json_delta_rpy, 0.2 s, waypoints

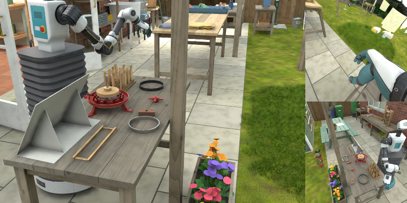R 600 -276 1039, 23 24 -94, 75 -66 2, 52, tips 15 14 125, 24 80 126, 7 80 125, -10 40 66, -22 39 60. Base. Camera -1243 -1701 1509, 74 54 -40, 59 -81 -1

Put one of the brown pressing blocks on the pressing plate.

{"arm": {"position": {"x": -37.4, "y": -70.6, "z": -33.7}, "rotation": {"roll": -1.4, "pitch": 1.3, "yaw": -7.6}, "thumb": {"thumb_x": -0.3, "thumb_y": -0.5, "thumb_z": 0.1}, "index": {"index_x": 0.0, "index_y": 0.9, "index_z": 0.0}, "middle": {"middle_x": 0.0, "middle_y": 0.7, "middle_z": 0.0}, "ring": {"ring_x": -0.1, "ring_y": 0.8, "ring_z": -0.5}, "little": {"little_x": 0.4, "little_y": 0.0, "little_z": -0.4}}, "base": {"forward": 0.5, "left": 0.1, "turn_left": 0.0}}
